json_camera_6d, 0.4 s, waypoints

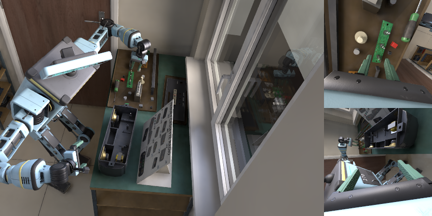R -387 222 1386, 19 -25 95, 7 97 24, 108. L -189 -284 2034, -34 62 71, -94 -21 -26, 37. Base. Camera 1461, 13 -65 -75
{"right": {"position": [-0.387, 0.222, 1.386], "rotation": [0.979, -0.020, -0.204, 0.070, 0.969, 0.238], "gripper": 0.108}, "left": {"position": [-0.189, -0.284, 2.034], "rotation": [0.016, 0.753, -0.658, -0.941, -0.211, -0.264], "gripper": 0.037}, "base": [0.000, 0.000, 0.000]}

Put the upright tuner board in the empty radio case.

{"right": {"position": [-0.388, 0.223, 1.386], "rotation": [0.979, -0.020, -0.205, 0.070, 0.969, 0.239], "gripper": 0.108}, "left": {"position": [-0.190, -0.285, 2.033], "rotation": [0.016, 0.754, -0.657, -0.941, -0.210, -0.264], "gripper": 0.037}, "base": [0.003, 0.008, 0.000]}
